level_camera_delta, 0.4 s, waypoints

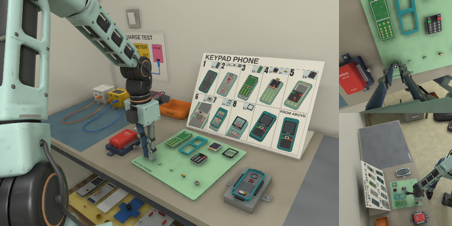R -111 460 683, 0 100 -1, 71 0 -71, 20. Camera 493, -4 43 90, 100 9 0

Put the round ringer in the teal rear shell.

R500497500500500500491
